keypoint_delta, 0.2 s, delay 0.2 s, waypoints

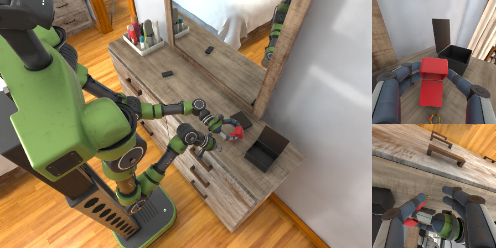R 99 1000 536, 22 91 36, -90 4 44, 32, tips 0 -25 145, 12 24 147, -12 24 147. L 236 1008 621, 94 25 -21, -23 2 -97, 45, tips 0 30 145, 12 -32 147, -12 -32 147. Camera 2055, -2 83 56, 100 2 0

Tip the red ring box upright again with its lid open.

R500500500t500500500i500500500m500500500 L490455520468577523488525464t500487497i500511498m500511498
